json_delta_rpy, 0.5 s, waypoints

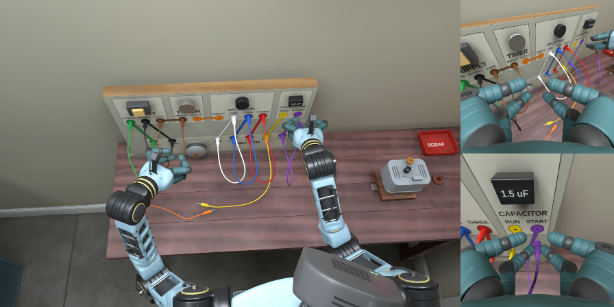R 603 -87 1070, 89 0 -45, -1 -100 0, 25, tips 19 -21 109, 19 21 110, -19 12 132, -19 -11 132. L 471 286 1140, 78 -45 -43, -50 -86 0, 25, tips 19 20 109, 19 -21 109, -19 -17 131, -19 17 131. Base. Camera 29 167 1996, 46 -3 -89, -6 -100 0

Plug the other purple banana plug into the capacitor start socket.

{"right": {"position": {"x": 6.0, "y": 0.2, "z": 0.8}, "rotation": {"roll": -0.1, "pitch": 0.0, "yaw": 1.3}, "grip": 0.23, "thumb": {"thumb_x": 0.0, "thumb_y": -0.4, "thumb_z": -0.3}, "index": {"index_x": 0.0, "index_y": 0.0, "index_z": 0.1}, "middle": {"middle_x": 0.0, "middle_y": -12.9, "middle_z": -5.6}, "ring": {"ring_x": 0.0, "ring_y": 14.2, "ring_z": -6.0}}, "left": {"position": {"x": 0.5, "y": 0.1, "z": -0.4}, "thumb": {"thumb_x": 0.0, "thumb_y": -0.5, "thumb_z": -0.7}, "index": {"index_x": 0.0, "index_y": -1.1, "index_z": -0.5}, "middle": {"middle_x": 0.0, "middle_y": 0.1, "middle_z": 0.0}, "ring": {"ring_x": 0.0, "ring_y": -0.1, "ring_z": 0.1}}, "base": {"forward": 0.0, "left": 0.3, "turn_left": 0.0}}
